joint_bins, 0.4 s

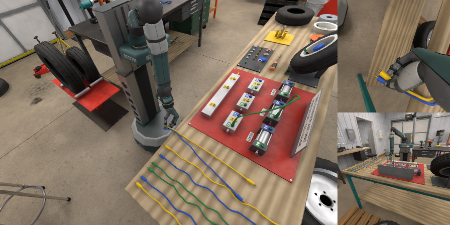R joints 27 57 121 -21 -90, 424 -226 798, -1 -67 -74, 57 60 -55, 6, tips 15 34 125, 24 58 125, 6 52 126. Torso joints 738. Base. Camera 806 -578 1570, -45 44 -78, 77 63 -8

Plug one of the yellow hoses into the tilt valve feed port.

128 128 128 128 128 0 128 130 127 128 127 128 128 127 128 128 128 128 128
